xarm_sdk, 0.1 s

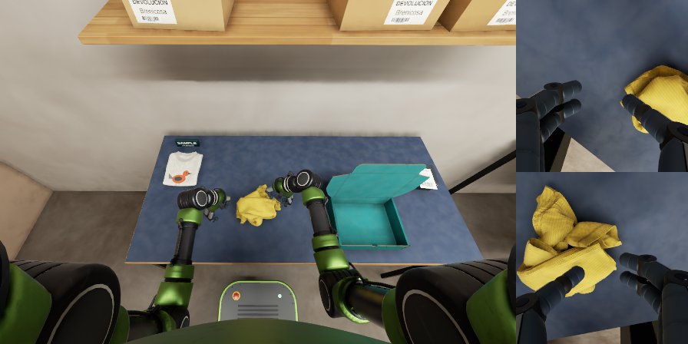R 501 -85 111, 2 12 -99, -36 -92 -12, 38, tips 0 -28 145, 12 27 146, -12 27 146. L 440 161 121, 0 0 -100, 70 -71 0, 45, tips 0 31 145, 12 -30 147, -12 -30 147. Base. Head 0 58. Camera 102 0 980, 53 0 -85, 0 -100 0
right.set_servo_cartesian([500.5, -85.4, 111.4, -172.9, 1.5, -21.2])
right.set_gripper_position(258)
right.move_thumb(0.0, -28.1, 144.9)
right.move_index(11.5, 27.2, 146.4)
right.move_middle(-11.5, 27.2, 146.4)
left.set_servo_cartesian([439.9, 161.3, 120.7, -179.7, -0.1, 44.6])
left.set_gripper_position(302)
left.move_thumb(0.0, 31.5, 145.3)
left.move_index(11.5, -30.5, 146.5)
left.move_middle(-11.5, -30.5, 146.5)
base.move(0.0, 0.0, 0.0)
head.move(0.1, 58.0)

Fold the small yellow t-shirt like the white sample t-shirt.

right.set_servo_cartesian([497.5, -78.6, 101.8, -168.6, 1.3, -11.6])
right.set_gripper_position(269)
right.move_thumb(0.0, -29.1, 145.1)
right.move_index(11.5, 28.2, 146.5)
right.move_middle(-11.5, 28.2, 146.5)
left.move_thumb(0.0, 31.4, 145.0)
left.move_index(11.5, -31.0, 146.4)
left.move_middle(-11.5, -31.0, 146.4)
base.move(0.0, -0.1, 0.0)
